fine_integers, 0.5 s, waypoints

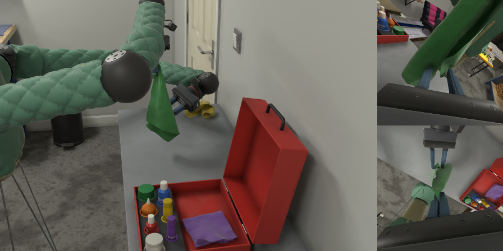R 649 22 352, 0 0 -100, 71 -71 0, 2. L 695 63 168, -84 -42 -34, -52 80 30, 35. Base. Camera 532 -1376 831, 15 88 -45, 99 -17 1
64940,2233,35223,29010,11991,-93,174,69534,6318,16825,7355,-17732,889,3487,0,0,0

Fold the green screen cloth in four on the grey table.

65039,2230,35163,29009,11999,-95,30,69108,6136,16633,7344,-17769,926,3086,-15,-28,-3
